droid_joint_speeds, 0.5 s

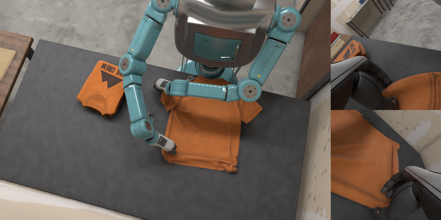R joints 57 22 -46 63 75 -70 -53, 573 -134 16, -1 -1 -100, 28 96 -1, 33, tips 15 23 124, 21 71 125, 4 71 125. L joints 65 -10 -87 77 74 -61 -31, 310 -194 18, 2 6 -100, 38 92 6, 32, tips 15 -23 124, 21 -69 126, 4 -70 125. Torso joints 308. Base. Camera 876 -43 1528, -30 -8 -95, -21 98 -2

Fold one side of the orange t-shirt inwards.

[0.01, -0.03, -0.01, -0.02, -0.02, 0.01, 0.01, 0.77, 0.000, 0.010, 0.000, 0.000, -0.011, 0.000, 0.000, -0.012, 0.000, 0.00, 0.02, 0.00, 0.01, 0.00, 0.00, 0.00, 0.83, 0.000, -0.011, 0.000, 0.000, 0.020, 0.000, 0.000, 0.017, 0.000, 0.000, 0.000, 0.000, 0.000]
